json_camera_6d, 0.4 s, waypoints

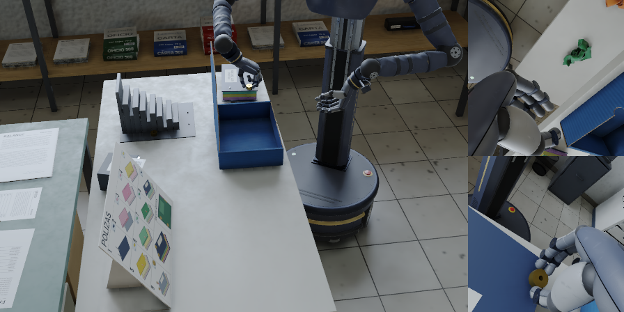R 65 -293 2264, 1 78 62, 100 -5 4, 22, tips 15 24 125, 24 62 125, 7 60 126, -10 40 66, -21 39 59. L 320 -196 2060, -97 12 21, -22 -78 -59, 24, tips 15 -28 124, 21 -66 125, 4 -66 125, -12 -67 122, -28 -69 109. Base. Camera 2046, -2 -78 -62
{"right": {"position": [0.065, -0.293, 2.264], "rotation": [-0.059, -0.618, 0.784, 0.998, -0.047, 0.038], "gripper": 0.022, "thumb": [0.015, 0.024, 0.125], "index": [0.024, 0.062, 0.125], "middle": [0.007, 0.060, 0.126], "ring": [-0.010, 0.040, 0.066], "little": [-0.021, 0.039, 0.059]}, "left": {"position": [0.320, -0.196, 2.060], "rotation": [-0.089, 0.617, -0.782, -0.224, -0.777, -0.588], "gripper": 0.024, "thumb": [0.015, -0.028, 0.124], "index": [0.021, -0.066, 0.125], "middle": [0.004, -0.066, 0.125], "ring": [-0.012, -0.067, 0.122], "little": [-0.028, -0.069, 0.109]}, "base": [0.000, 0.000, 0.000]}

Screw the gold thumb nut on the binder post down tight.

{"right": {"position": [0.065, -0.293, 2.263], "rotation": [0.340, -0.589, 0.733, 0.940, 0.201, -0.274], "gripper": 0.005, "thumb": [0.016, 0.033, 0.123], "index": [0.023, 0.056, 0.124], "middle": [0.006, 0.057, 0.124], "ring": [-0.010, 0.040, 0.064], "little": [-0.020, 0.039, 0.056]}, "left": {"position": [0.319, -0.196, 2.060], "rotation": [-0.089, 0.618, -0.782, -0.225, -0.777, -0.588], "gripper": 0.024, "thumb": [0.015, -0.027, 0.124], "index": [0.021, -0.066, 0.125], "middle": [0.004, -0.066, 0.125], "ring": [-0.012, -0.067, 0.122], "little": [-0.028, -0.069, 0.109]}, "base": [0.000, 0.000, 0.000]}
